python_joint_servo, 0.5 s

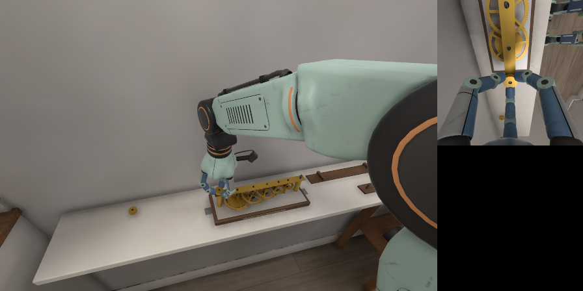R joints -15 5 103 -3 61 -130, 409 107 103, 0 0 -100, -84 55 0, 18, tips 0 -17 146, 15 8 146, -15 9 146. Torso joints 156. Base. Camera 65 190 558, 75 -18 -63, -23 -97 0
arm.servo_j([-0.264, 0.090, 1.804, -0.060, 1.059, -2.274])
arm.gripper.move(0.018)
arm.move_thumb(0.000, -0.017, 0.146)
arm.move_index(0.015, 0.008, 0.146)
arm.move_middle(-0.015, 0.009, 0.146)
torso.move(0.156)
base.move(0.000, 0.000, 0.000)

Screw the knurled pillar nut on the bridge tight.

arm.servo_j([-0.262, 0.090, 1.801, -0.058, 1.063, -1.192])
arm.gripper.move(0.004)
arm.move_thumb(0.000, -0.007, 0.142)
arm.move_index(0.001, 0.001, 0.139)
arm.move_middle(-0.002, 0.001, 0.139)
